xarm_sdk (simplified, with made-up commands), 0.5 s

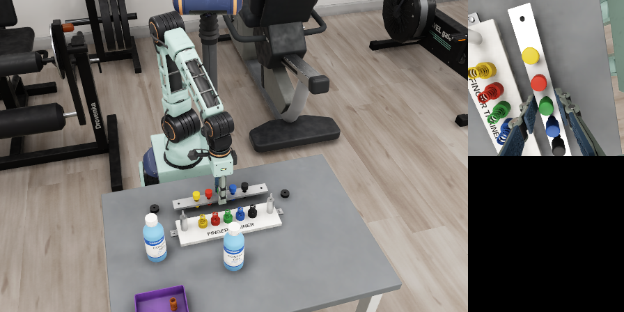R 317 73 939, 0 0 -100, -100 0 0, 36. Base. Camera 1325 -162 2034, -72 20 -67, 26 97 1
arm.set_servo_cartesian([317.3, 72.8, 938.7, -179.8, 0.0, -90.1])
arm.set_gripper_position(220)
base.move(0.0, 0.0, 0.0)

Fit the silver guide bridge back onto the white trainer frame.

arm.set_servo_cartesian([317.2, 72.8, 956.9, -179.8, 0.0, -90.1])
arm.set_gripper_position(167)
